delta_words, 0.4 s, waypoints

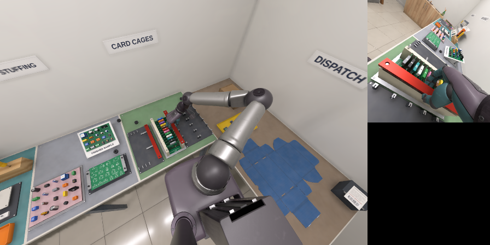R -69 723 444, -2 100 2, -88 -1 -47, 20, tips 15 30 124, 24 64 126, 7 65 125, -10 42 56, -22 42 51. Base. Camera 824, 0 84 55, 100 0 0

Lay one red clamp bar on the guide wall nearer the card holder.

R right 1 down 6 away 2 close 14t502518495i499490497m499490496r500500500l501500501
